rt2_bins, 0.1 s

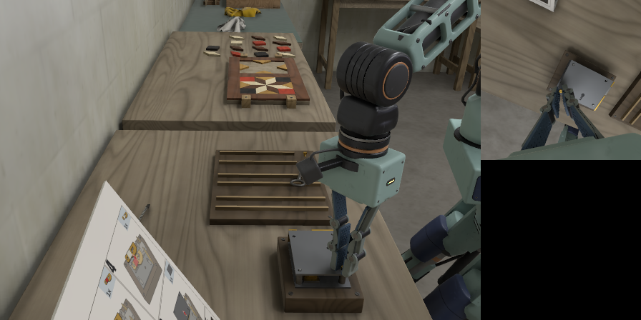R 335 472 77, 1 0 -100, 81 -59 1, 8. Base. Camera 376 1044 520, 18 -87 -46, -98 -21 1

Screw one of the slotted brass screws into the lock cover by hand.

0 128 128 128 128 128 128 212 128 128 128
